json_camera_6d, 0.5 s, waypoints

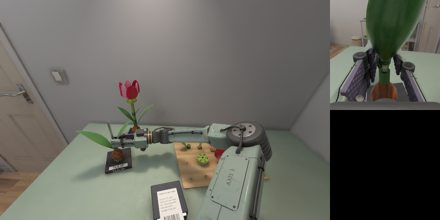R -236 146 597, -99 5 -13, -14 -52 84, 26. Base. Head 14 31. Camera 590, 0 -85 -52
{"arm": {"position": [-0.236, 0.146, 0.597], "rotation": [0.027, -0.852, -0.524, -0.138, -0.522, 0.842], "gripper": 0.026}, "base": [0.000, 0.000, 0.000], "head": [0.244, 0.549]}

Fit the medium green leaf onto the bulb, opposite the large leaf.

{"arm": {"position": [-0.236, 0.150, 0.598], "rotation": [0.009, -0.863, -0.505, -0.133, -0.501, 0.855], "gripper": 0.036}, "base": [0.000, 0.000, 0.000], "head": [0.242, 0.549]}
